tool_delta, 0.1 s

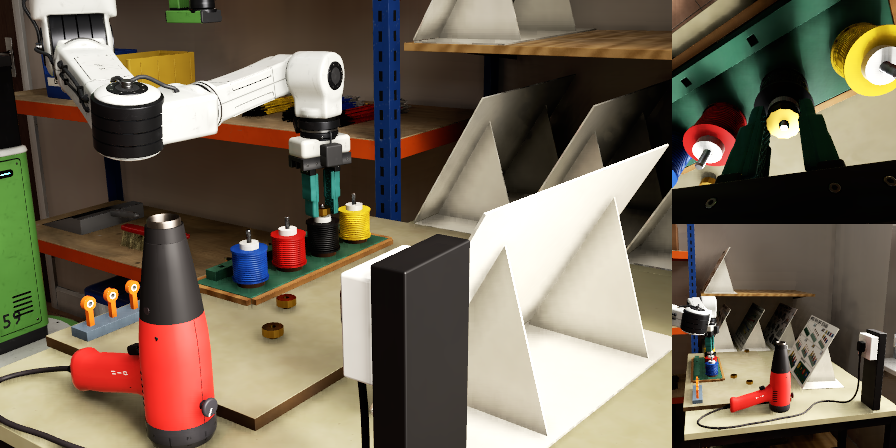R -35 375 1390, 0 100 0, 84 0 55, 29. Base. Camera 484, -1 28 96, 100 3 0

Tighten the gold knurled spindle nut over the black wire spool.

R499500500500501537471 B500500500
